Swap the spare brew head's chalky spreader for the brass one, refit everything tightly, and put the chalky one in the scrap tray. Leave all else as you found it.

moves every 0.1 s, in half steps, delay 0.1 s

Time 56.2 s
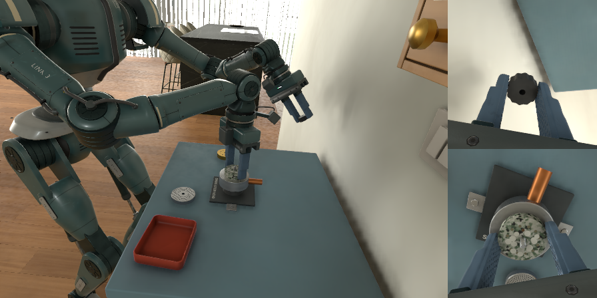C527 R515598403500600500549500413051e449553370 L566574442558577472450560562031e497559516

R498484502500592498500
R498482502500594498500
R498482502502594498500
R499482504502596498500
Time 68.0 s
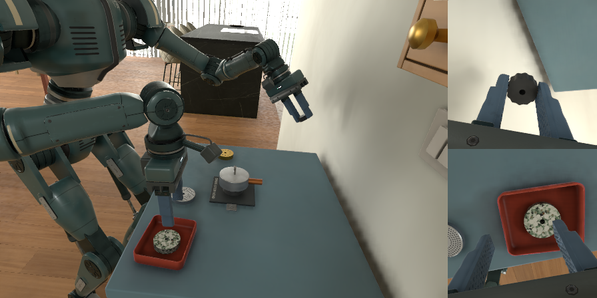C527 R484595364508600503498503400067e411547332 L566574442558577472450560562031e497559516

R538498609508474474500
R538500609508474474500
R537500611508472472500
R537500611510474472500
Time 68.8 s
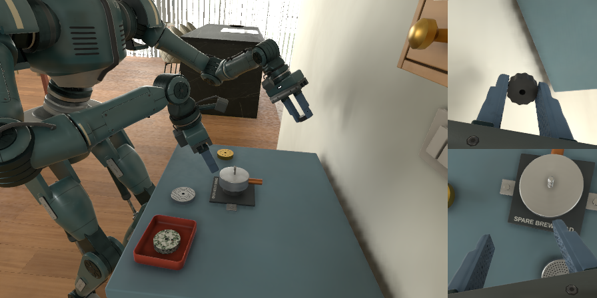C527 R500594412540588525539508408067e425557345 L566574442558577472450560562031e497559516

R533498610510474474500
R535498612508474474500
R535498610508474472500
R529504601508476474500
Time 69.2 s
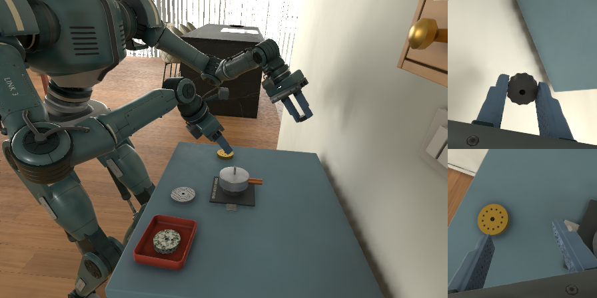C527 R507593436550577539557505418067e432563355 L566574442558577472450560562031e497559516

R524512581507480481500
R514524548504488489500
R507528519501494494500
R501520504
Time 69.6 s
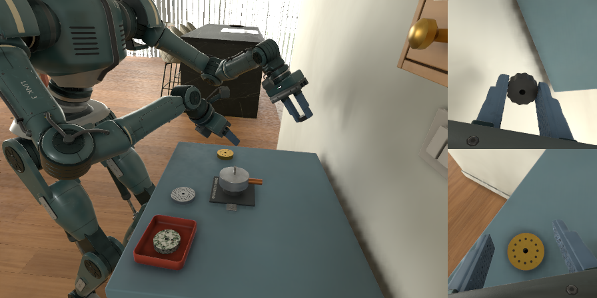C527 R511596451554569548566500425067e436567364 L566574442558577472450560562031e497559516

R500506498500500500500
R500500498
hold
R500502500500500500497
R498512500
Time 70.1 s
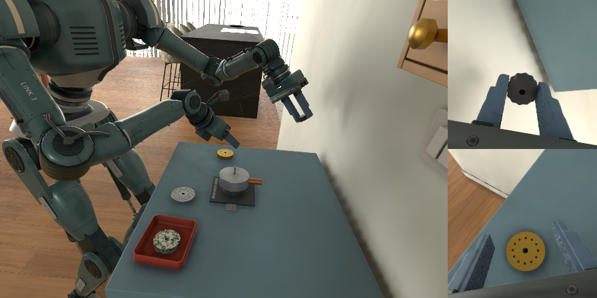C527 R511598451554569549567500425067e435568365 L566574442558577472450560562031e497559516

R494526503
R494536503
R494540503
R498536500
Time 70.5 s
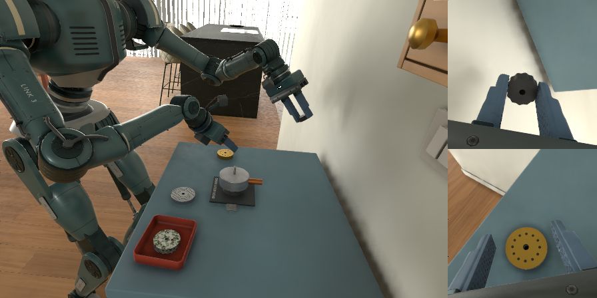C527 R510602451554569549567500425064e434570366 L566574442558577472450560562031e497559516

R498530500
R500516500
hold
hold
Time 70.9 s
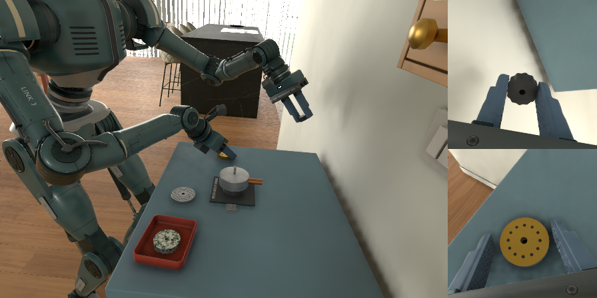C527 R510608451554569549567500425064e432572367 L566574442558577472450560562031e497559516

R500500500500500500483
hold
hold
hold
hold
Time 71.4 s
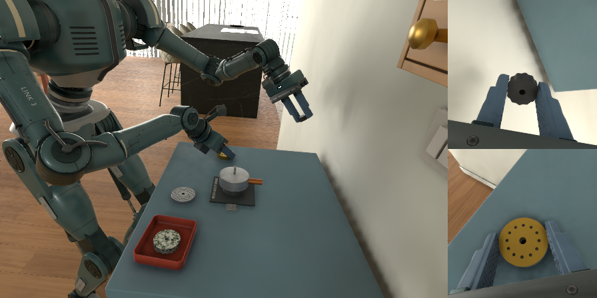C527 R510608451554569549567500425051e432572367 L566574442558577472450560562031e497559516

hold
R500500500500500500495
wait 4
R500482500
R500462500
R502432498e520472487
R502416489500504500500e521466480
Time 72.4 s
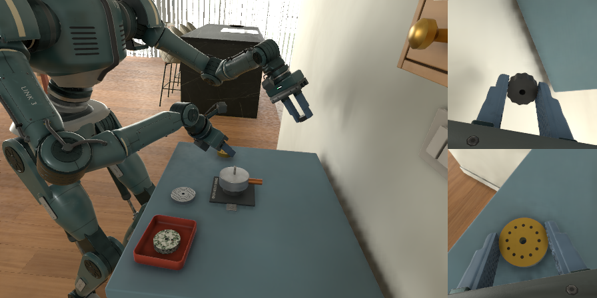C527 R510605451554569548567500425051e433571366 L566574442558577472450560562031e497559516

R506418461500510500500
R509436432502516500500
R511466407502520500500
R515488394500524498500
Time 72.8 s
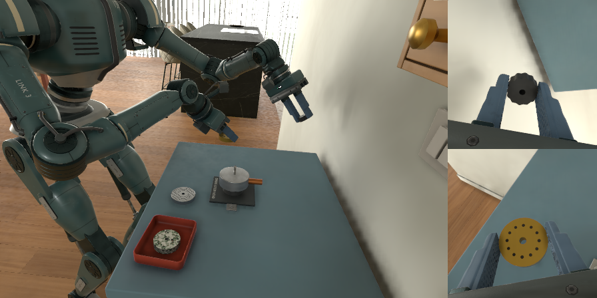C527 R511589443557569545562500421051e434565360 L566574442558577472450560562031e497559516

R516498390500526498500
R514498388500526500500
R513500394500524500500
R511500405500522500500
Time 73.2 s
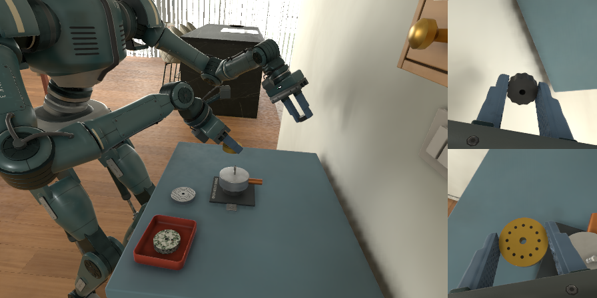C527 R514588420564569534546500411051e426563350 L566574442558577472450560562031e497559516

R508500428500518500500
R506500452500512500500
R504500477
R501498494500502498500
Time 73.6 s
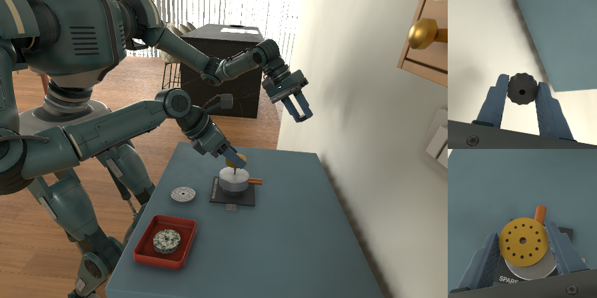C527 R516589404568569525534500406051e420562345 L566574442558577472450560562031e497559516

hold
hold
R497498505
R495500505
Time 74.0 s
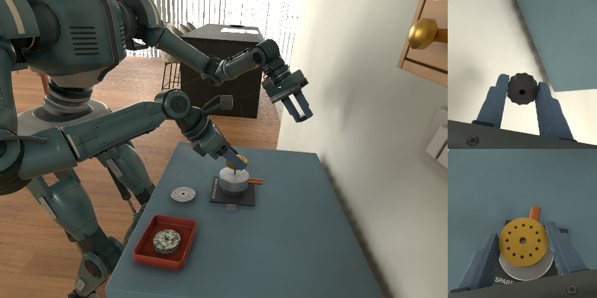C527 R517589403569569524533500406051e420562345 L566574442558577472450560562031e497559516

R497500505
hold
hold
hold
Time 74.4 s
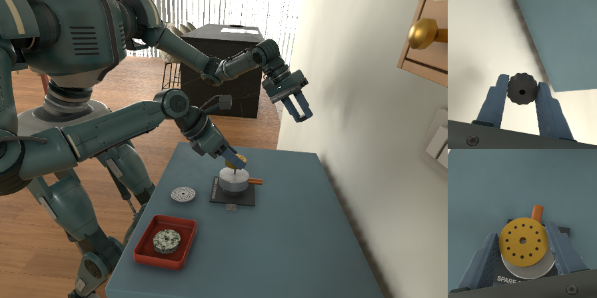C527 R516589404569569524533500406051e420562345 L566574442558577472450560562031e497559516

R500500498
R500506498
R498510498
R498510500
R500510500
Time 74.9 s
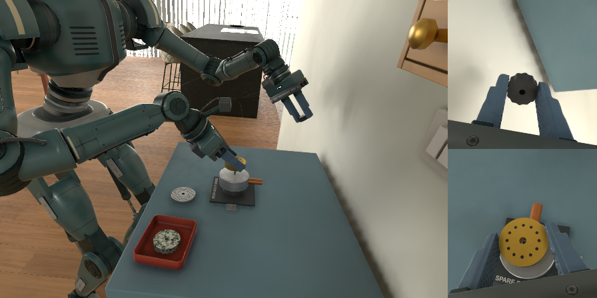C527 R516590404569569524533500406051e419562345 L566574442558577472450560562031e497559516

R500510500
R500510500
R500510500e500498498
R500510500
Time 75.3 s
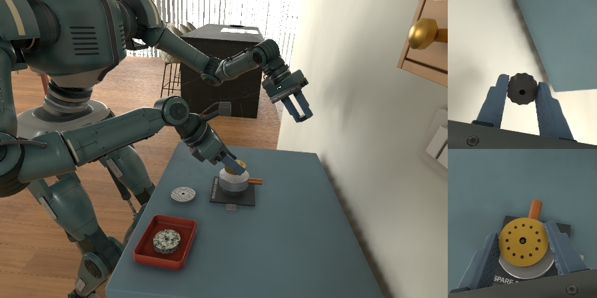C527 R516593404569569524533500406051e419563345 L566574442558577472450560562031e497559516

R500510500
R498510500
R500510500
R500510500
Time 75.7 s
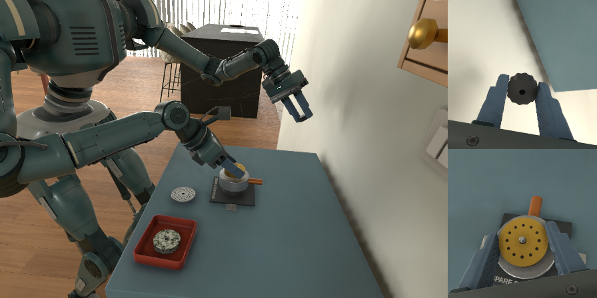C527 R516595404569568524533500406051e418564345 L566574442558577472450560562031e497559516

R498510500
R498506500
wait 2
R500500500500500500500
hold
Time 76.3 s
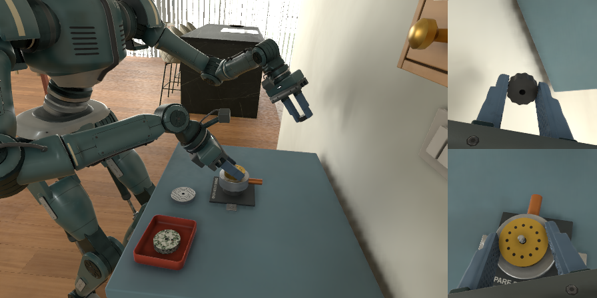C527 R516596404569568524533500406051e418564346 L566574442558577472450560562031e497559516

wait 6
R500500500500500500512
hold
hold
hold
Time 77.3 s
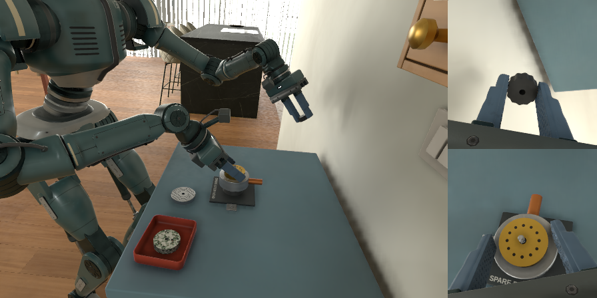C527 R516596404569568524533500406063e418564346 L566574442558577472450560562031e497559516

R500498500
R498490500
R493480497500500500511
R472478490
R446484483500500502500
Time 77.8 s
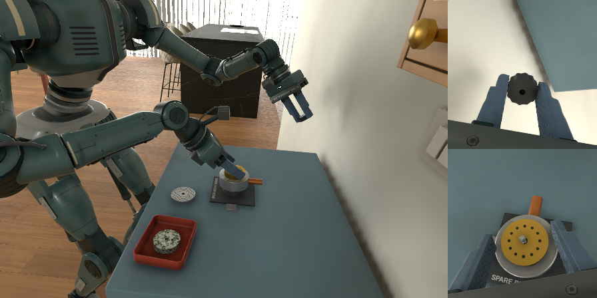C527 R515594404569568525534500406066e418563345 L566574442558577472450560562031e497559516

R425492476
R415498474
R408504471
R414508472
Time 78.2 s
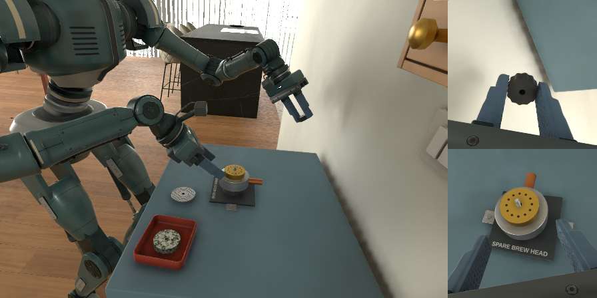C527 R501592399568569525534500406074e406561338 L566574442558577472450560562031e497559516

R436522480
R460536488498500502500
R479538493
R491530497
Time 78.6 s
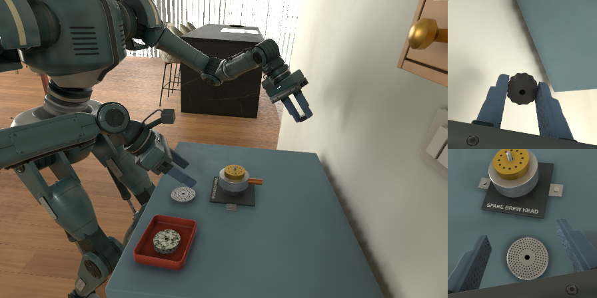C527 R486596395568569524533500406074e391559334 L566574442558577472450560562031e497559516

R498518498
hold
hold
R500502500
R499510504
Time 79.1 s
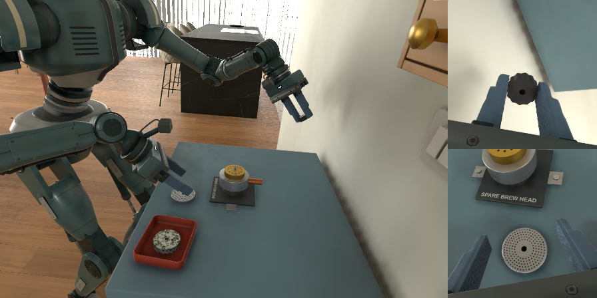C527 R485600394568570524533500406074e389560334 L566574442558577472450560562031e497559516

R497518507
R497528505e498506502
R498534502
R500530500
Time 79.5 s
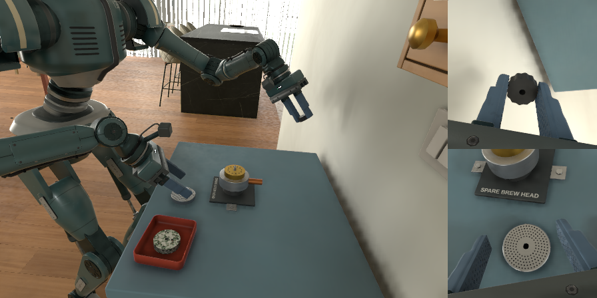C527 R485603395568570524533500406074e389561335 L566574442558577472450560562031e497559516

R500522502
R500512500500498500500
hold
hold
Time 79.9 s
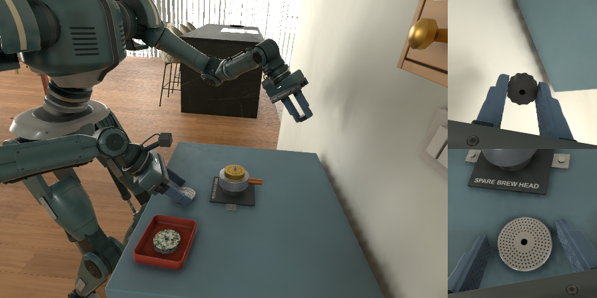C527 R485608396568570524534500406074e389562336 L566574442558577472450560562031e497559516

R500500502500500500480
hold
hold
hold
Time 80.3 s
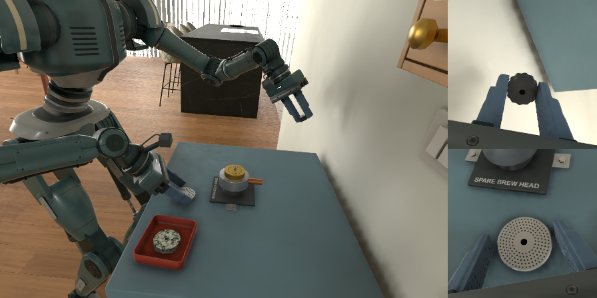C527 R485608396568570525534500406064e389562336 L566574442558577472450560562031e497559516

hold
hold
R500500500500500500494
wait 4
R500484500
R500464500
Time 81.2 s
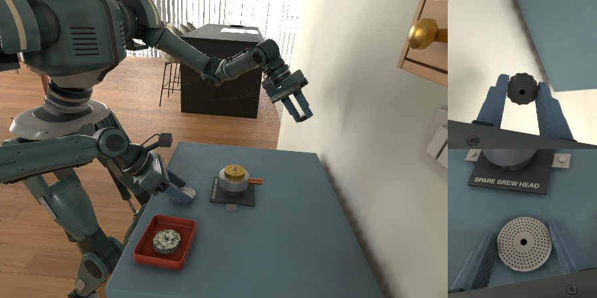C527 R485608396567570525534500406059e389562336 L566574442558577472450560562031e497559516

R502440500
R509424503
R532424509
R560438516e570496509
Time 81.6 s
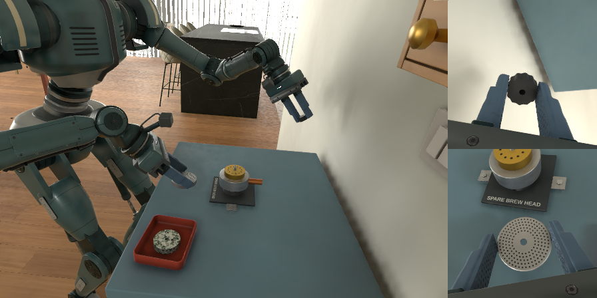C527 R486595396567570524534500406059e391559334 L566574442558577472450560562031e497559516

R583464525502502500500e587508522
R591488525
R591500525
R585500522
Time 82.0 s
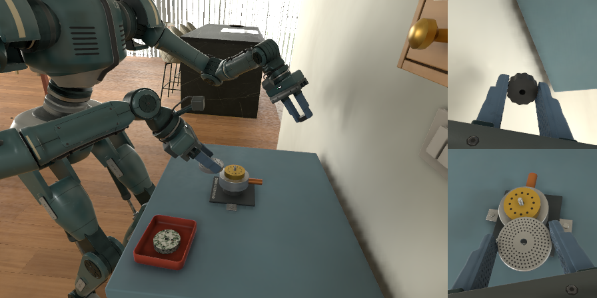C527 R504589401568570525534501406059e408560338 L566574442558577472450560562031e497559516

R562500518
R540500512
R519500505
hold
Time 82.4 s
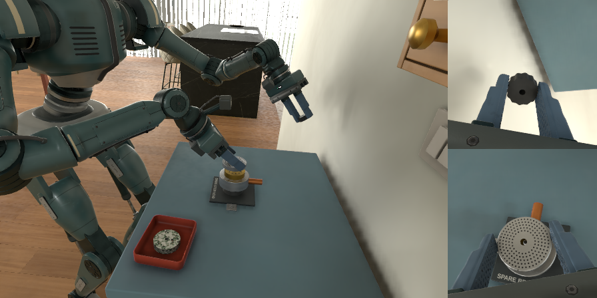C527 R516589404568569524533500406059e420562345 L566574442558577472450560562031e497559516

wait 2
R500506498
R497510496
R498512498
R500510500
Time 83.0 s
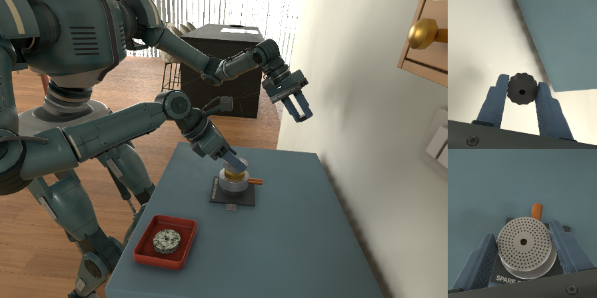C527 R516590404568569524533500406059e420562345 L566574442558577472450560562031e497559516

R500512500
R500512500
R500512500
R500510500
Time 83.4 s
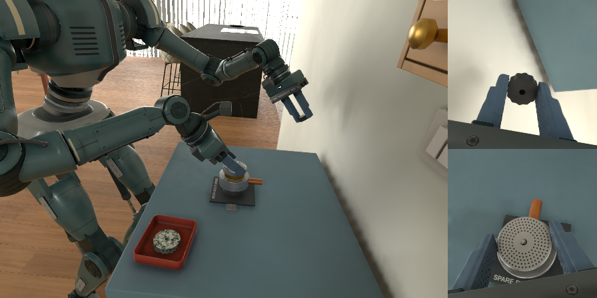C527 R516593404568569524533500406059e419563345 L566574442558577472450560562031e497559516

R500510500
R500510500
hold
hold
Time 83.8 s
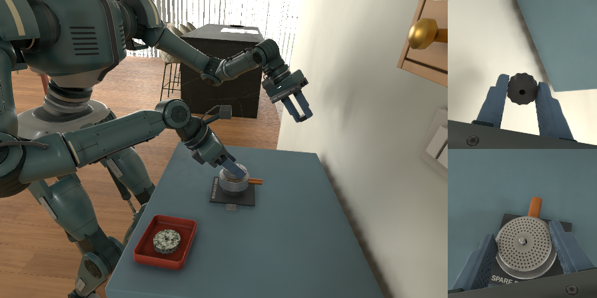C527 R516594404568569524533500406059e419564346 L566574442558577472450560562031e497559516

R500500500500500500500
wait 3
R500500500500500500513
hold
hold
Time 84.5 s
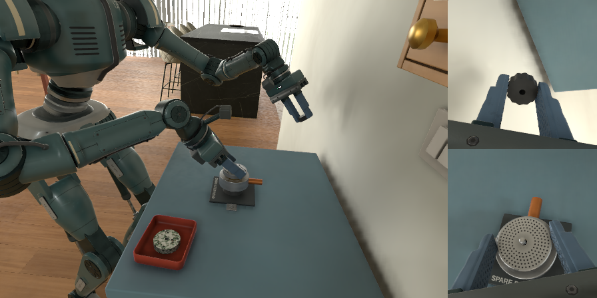C527 R516594404568569524533500406064e419564346 L566574442558577472450560562031e497559516

hold
hold
R500490500
R498478498
R487466484496502503500 L490502491501496504500
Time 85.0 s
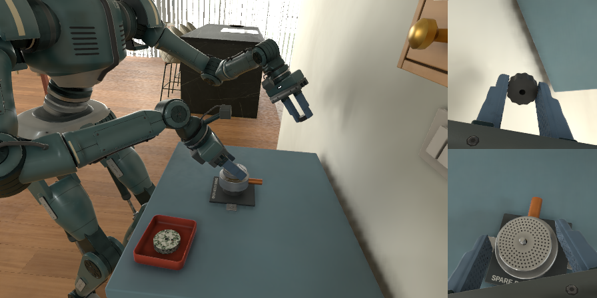C527 R516594404568569524534500406072e419564346 L566574442558577472450560562031e497559516

R474458468490506504500 L477506482500488510500
R459458446487512504500 L456510465501478516500
R446468430483516505500 L439514451500472524500
R438474419479516506500 L427516439501466528500
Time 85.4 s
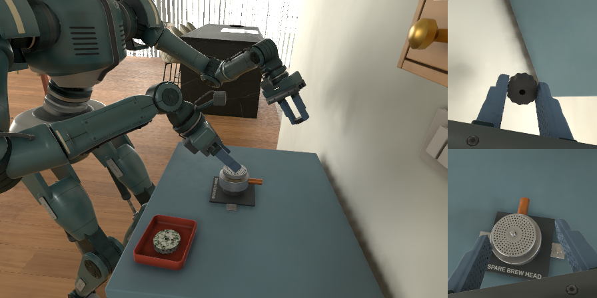C527 R511586397568572517529495405072e417559341 L561576438555581477441556558031e498560511

R436476419479516506500 L423518438501462530500
R436474419479518506500 L420520436499462533500e489498411
R436474419479518508500 L418518435499462533500e483496412
R441476425481516507500 L418516435499462533500e477494411
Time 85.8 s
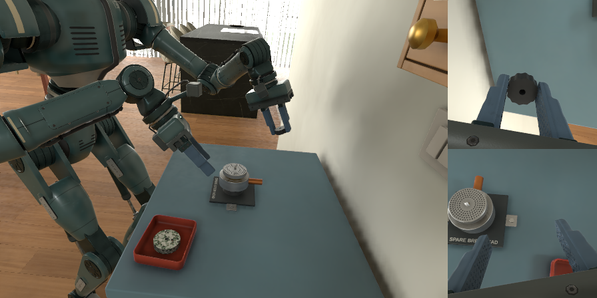C527 R497580380566575497518481404072e406553333 L544580424539592490417540539031e496561492

R444478430481516505500 L415518431499460533500e471494412
R457482446485512505500 L420518432499462533500
R472488464490508504500 L420518432499462533500
R485494482 L432520442500468526500
